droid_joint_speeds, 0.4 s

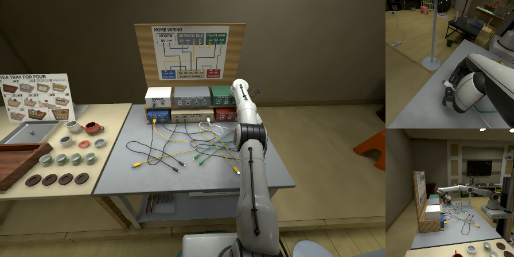R joints 10 67 31 -80 139 110, 704 -254 -1, 11 -29 -95, -98 -19 -5, 3, tips 24 49 155, 25 85 157, 9 62 105, -14 57 94, -31 56 84. Torso joints 378. Base. Head -2 42. Camera 26 153 651, 74 -3 -67, -3 -100 0

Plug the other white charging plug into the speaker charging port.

[0.00, 0.00, 0.00, 0.00, 0.00, 0.00, 1.00, 0.002, 0.001, -0.004, 0.002, -0.001, -0.004, 0.000, -0.003, -0.013, 0.000, 0.001, -0.008, 0.002, 0.002, -0.009, 0.000, 0.000, 0.000, 0.000, 0.00, 0.00]
